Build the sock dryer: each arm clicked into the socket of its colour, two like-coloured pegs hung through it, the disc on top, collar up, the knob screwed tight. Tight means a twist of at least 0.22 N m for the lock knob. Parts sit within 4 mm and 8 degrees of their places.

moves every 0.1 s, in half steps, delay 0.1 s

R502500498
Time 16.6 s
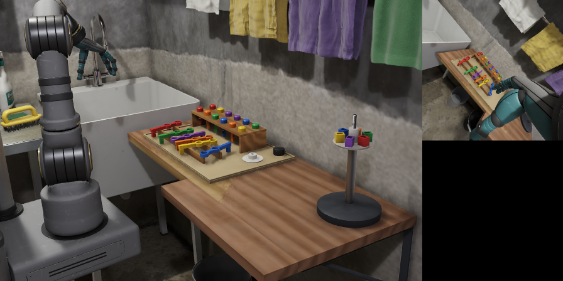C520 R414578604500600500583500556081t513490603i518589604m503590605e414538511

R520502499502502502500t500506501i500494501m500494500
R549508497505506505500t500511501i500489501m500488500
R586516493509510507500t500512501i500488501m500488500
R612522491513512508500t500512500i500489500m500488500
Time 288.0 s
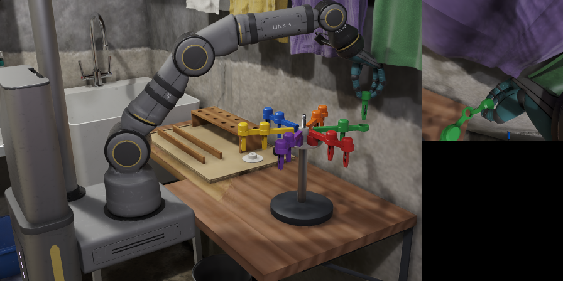C520 R589581539500600500599500516018t512524605i518554606m504553605e488551526

hold
hold
R500500500
hold
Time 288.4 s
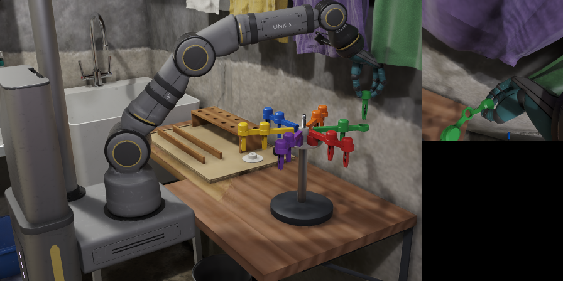C520 R589581540500600500599500516018t512524605i518554606m504553605e488552526

hold
R500500500
hold
hold
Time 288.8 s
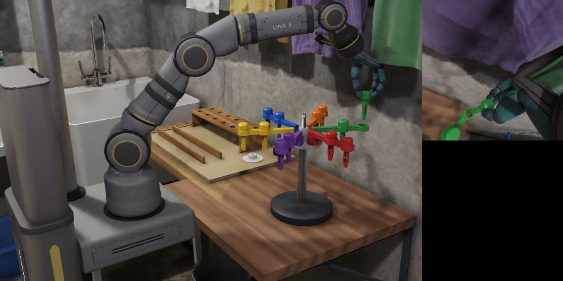C520 R589581540500600500599500516018t512524605i518554606m504553605e488552526

R500524500502500498500
R498548498e485488488
R498568498504500499500
R498572498504500499500
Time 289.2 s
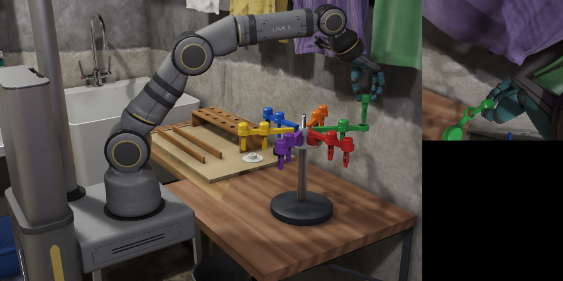C520 R589585540500600501599500516018t512524605i518554606m504553605e487551525

R498566500
R500552500502500498500
R500532500
hold
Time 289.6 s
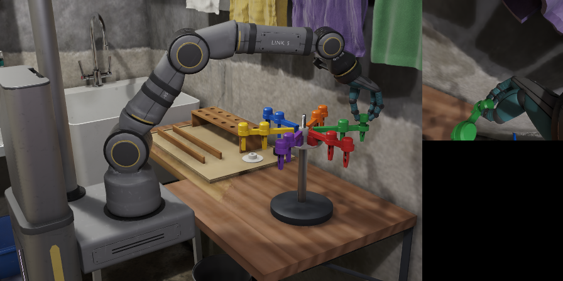C520 R589596540501600502599498516018t512524605i518554606m504553605e485549524

hold
hold
Rt502516495i499488497m500495498
Rt500506499i500496499m500498499
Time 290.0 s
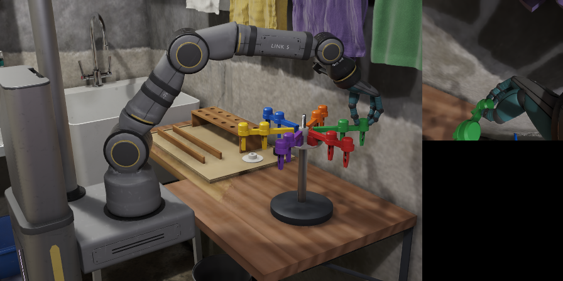C520 R589598540502600503599498516018t512524605i518555606m504553605e485549524

Rt500499500i500501500m500501500
Rt500499500m500501500
Rt500498500i500502500m500502500
Rt500498500i500502500m500503500
Rt500496500i500505500m500505500
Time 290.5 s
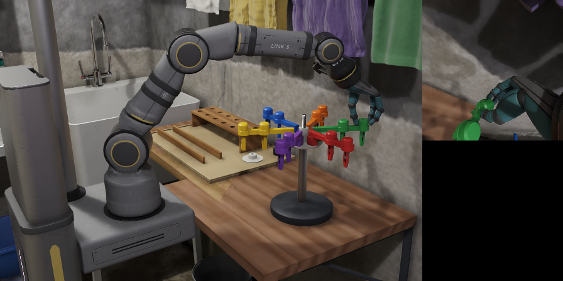C520 R589598540502600503599498516023t512521605i519557606m503555605e485549524

Ri499503500
Rt501498500
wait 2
R500498500
R500494500
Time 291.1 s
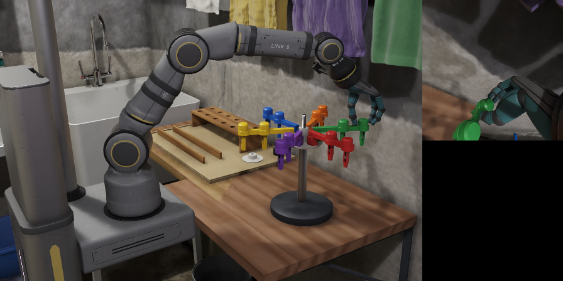C520 R589598540502600503599498516030t513518605i518560606m503560605e485549524

R500484498
R500472498
R500464498
R500462500
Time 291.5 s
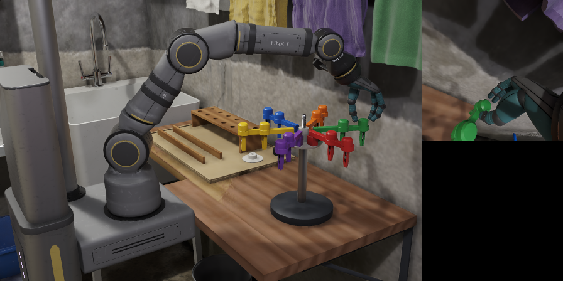C520 R589595539502600503599498516030t513518605i518560606m503560605e485549524

R500472500
hold
hold
hold
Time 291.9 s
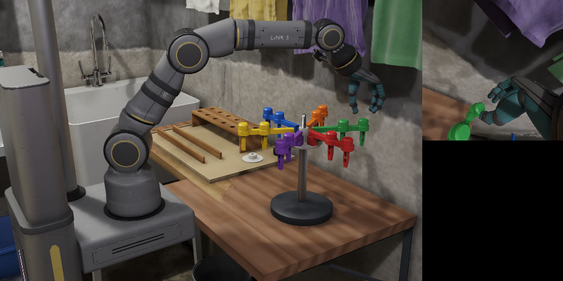C520 R589591539502600503599498516030t513518605i518560606m503560605e485549524

hold
R485494522t500496500i500504500m500505500
R468490546t500495500i500505500
R447482576m500504500
R435482592m500502500
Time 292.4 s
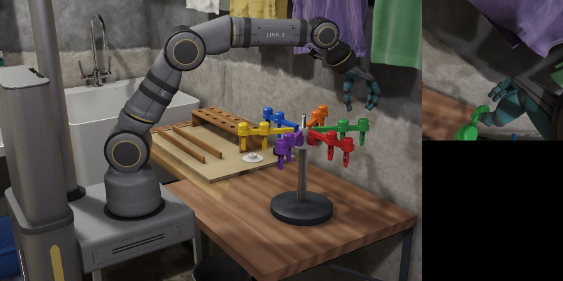C520 R586590544502600503599498516037t513515605i518564606m503564605e483548525

R428484603498500502500
R425490607
R423500609
R423510609
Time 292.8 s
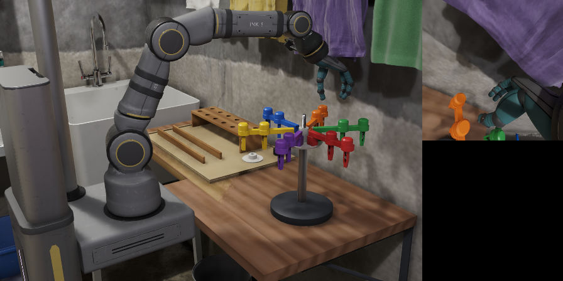C520 R573587562501600502599498516039t513514605i518565606m503565605e474543529

R425520607
R427530605
R430542602
R432554598498500502500
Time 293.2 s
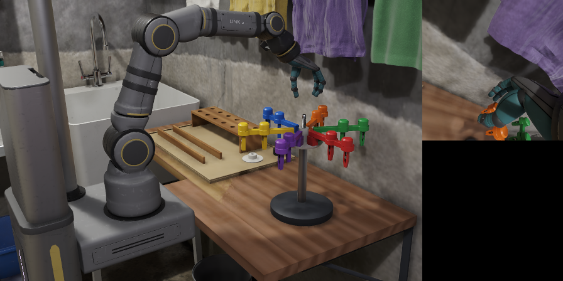C520 R559591581501600502599498516040t513514605i518565606m503565605e467541532

R435566594
R440576589
R442584583
R445590577
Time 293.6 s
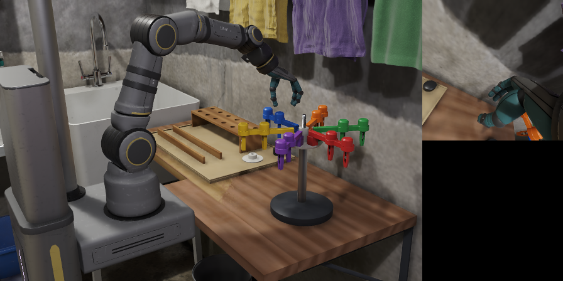C520 R548603598501600500599499516040t513513605i518565606m503565605e466542537

R448596574
R450598572
R450598572
R450598572
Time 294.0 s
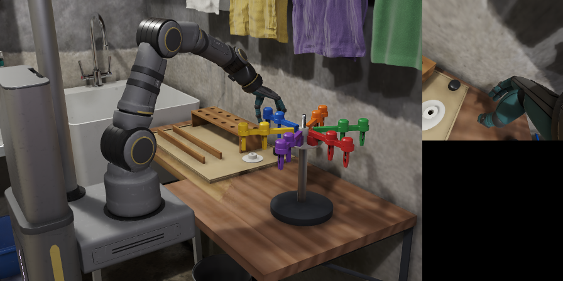C520 R538620611501600500599499516040t513513605i518565606m503565605e468545544

R452598568500500502500
R457596561
R470590542
R483578524
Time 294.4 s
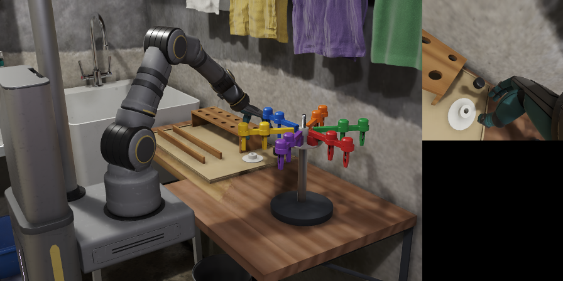C520 R530638623500600500599500516040t513513605i518565606m503565605e470551556

R493552509
hold
R500506498
hold
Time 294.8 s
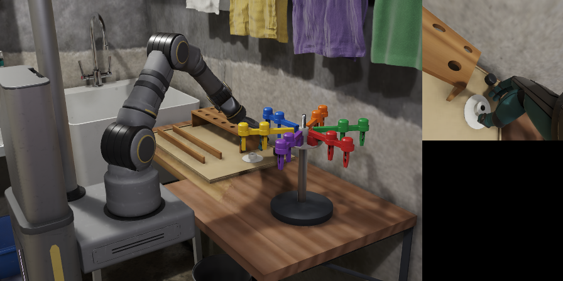C520 R528646625500600500599500516040t513513605i518565606m503565605e471556561

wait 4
R502498498
hold
hold
R500510498
R500522498
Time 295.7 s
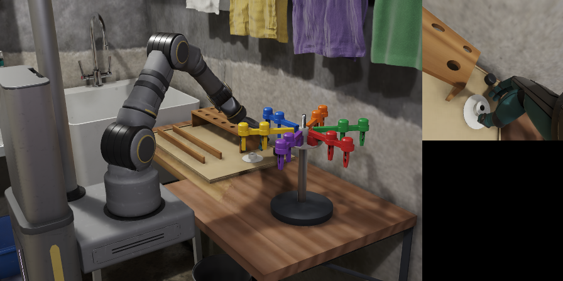C520 R528646625500600500599500516040t513513605i518565606m503565605e471555561

R500532498500498500500
R502532498e509514509
R502522500e509510507
Re506506503
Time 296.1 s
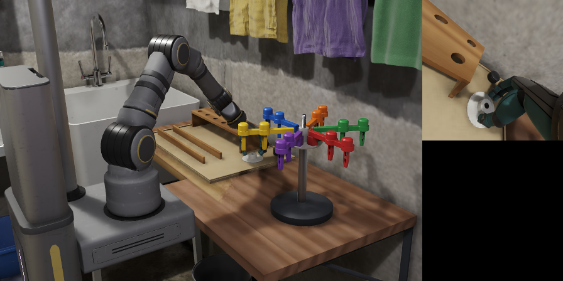C520 R528651625500600500599500517040t513513605i518565606m503565605e472557563

hold
hold
R500498498
Rt500504500i500495500m500497500
Rt500506500i500493500m500495500
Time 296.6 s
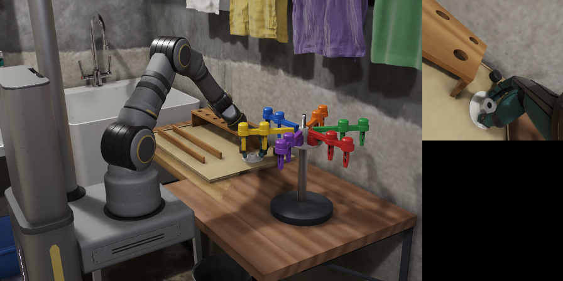C520 R528652625500600500599500517040t513513605i518565606m503565605e472558563

Rt500506500i500493500m500495500
Rt500505500i500492500m500495500
Rt500505500i500492500m500495500
Rt500502500m500495500
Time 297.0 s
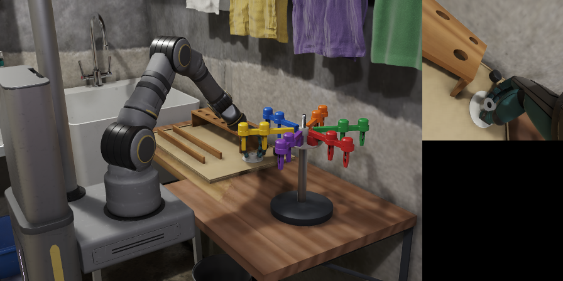C520 R528652625500600500599500517027t513519605i518557606m503560605e472558563

Rt500500499i500498499m500495500
Rm500495500
Rm500495500
Rt500502500i500497500m500499500
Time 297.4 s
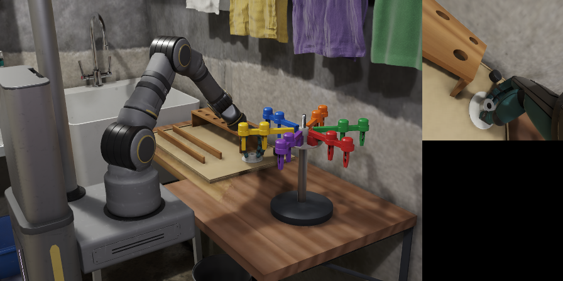C520 R528652625500600500599500517024t513518605i518555606m503554606e472558563

Rt501510498i500493498m500498498
Rt501518496i499488497m500496498
R502494498t502523494i499486495m500494497
R502472498t502521494
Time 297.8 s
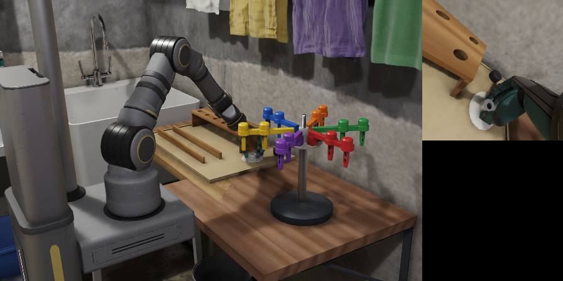C520 R528652625500600500599500517021t513520604i518553606m503553605e472558563

R503444496t502521494i499486495m501492497
R505416480
R511400461
R516392442
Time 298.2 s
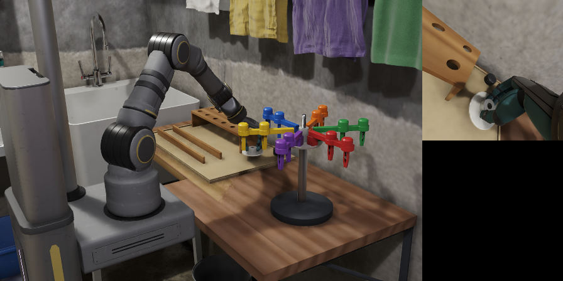C520 R529644624500600500599500517020t513520605i518552606m503553605e471554559

R520392430
R520392424
R523394422
R523394422
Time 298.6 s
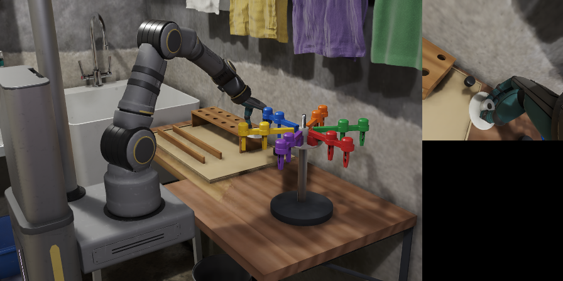C520 R532625613500600501599500517020t513520605i518552606m504553605e467545546

R522394424
R523396420
R523400416
R524404412
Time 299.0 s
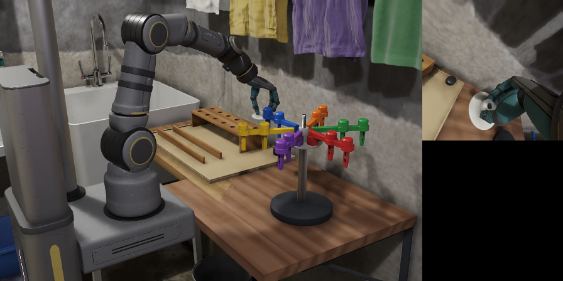C520 R536606600500600500599500517020t513520605i518552606m504552605e460540535

R526410409
R529416401
R530426395
R533440387
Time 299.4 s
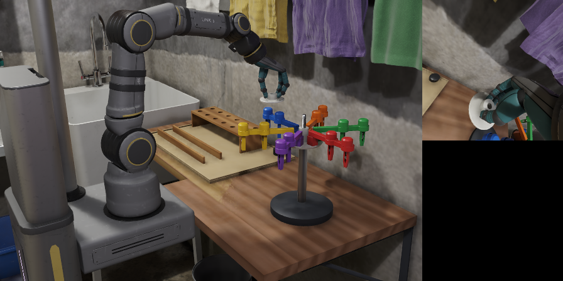C520 R540590584500600501599500517020t513520605i518552606m504552605e454538527

R534456382
R537472376
R537488374
R537496374
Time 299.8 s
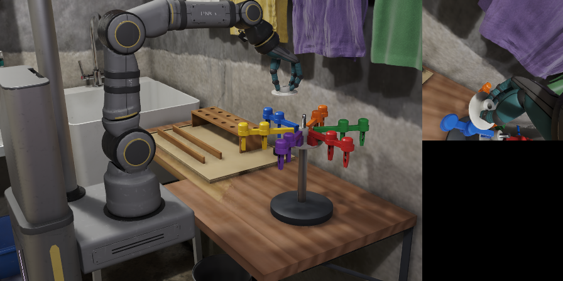C520 R546581563500600501599500517020t513520605i518552606m504552605e449538523

R534506380
R527524407
R518540440498502500500
R510536471
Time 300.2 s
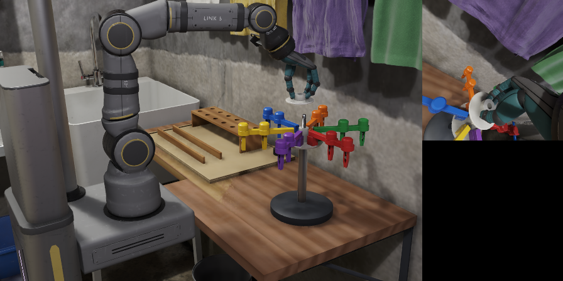C520 R552582542500600501599500517020t513520605i518552606m504552605e449538521

hold
hold
hold
hold
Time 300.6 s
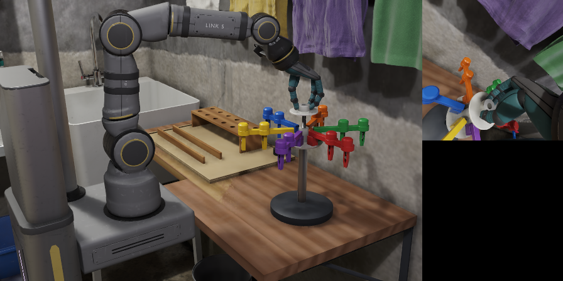C520 R553587539500600500599500516020t513520605i518552606m504552605e450538521

hold
hold
R502502502
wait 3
R502506502502498500500
R502510502
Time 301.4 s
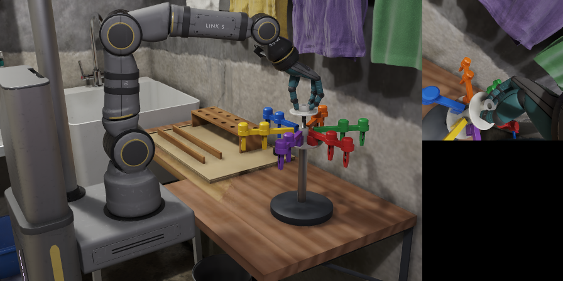C520 R553587539500600500599500516020t513520605i518552606m504552605e450538521

R502516502
R500516500
R500512500
hold
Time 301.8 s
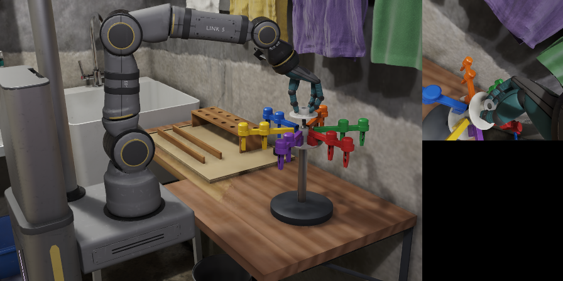C520 R553589539500600501599500517020t513520605i518552606m504553605e450538521

hold
hold
R500514500
R502526500
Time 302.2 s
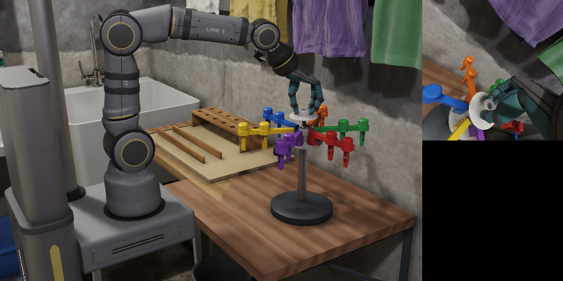C520 R553590539500600501599500517020t513521605i518552606m504553605e450538521

R502536500
R500536500
R500526500
hold
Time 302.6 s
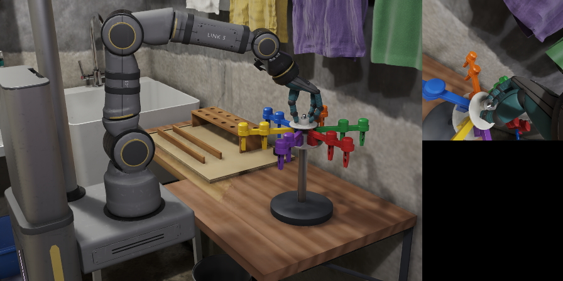C520 R553596539500600501599500517020t513521605i518552606m504553605e451538521

hold
hold
Rt502516495i499489496m500495498
Rt501506499i500496499m500498499
Rt500499500i500501500m500501500
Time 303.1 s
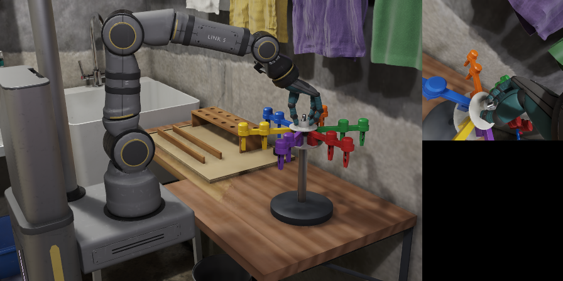C520 R553597539500600501599500517020t513520604i518553606m503553605e451538521

Rt500499500i500501500m500501500
Rt500498500i500501500m500502500
Rt500498500i500502500m500502500
Rt500495500i500507500m500507500
Rt500492500i500512499m500511500
Rt500495500i500509499m500509500
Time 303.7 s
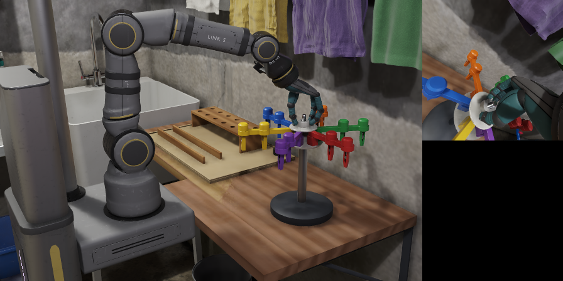C520 R553597539500600501599500517028t512517605i518557606m503557605e451538521

Rt500498500
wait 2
Rt500501500
R502498500
R502494500
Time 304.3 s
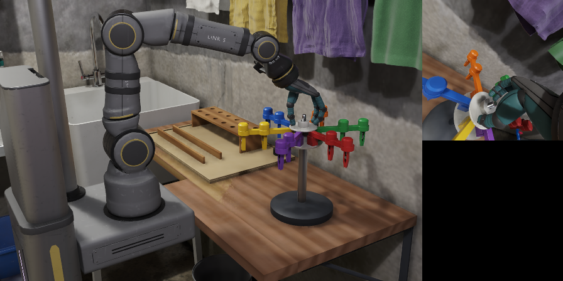C520 R553597539500600501599500517042t512512605i518566605m503566606e451538521

R502478498
R502462498
R502448500
R500446500
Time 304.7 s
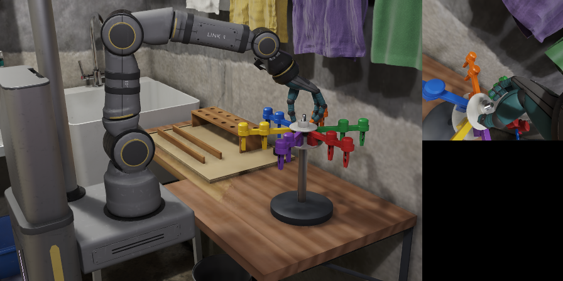C520 R553594539500600501599500517041t512513605i518566605m503566606e451538521

R500460500
hold
hold
hold
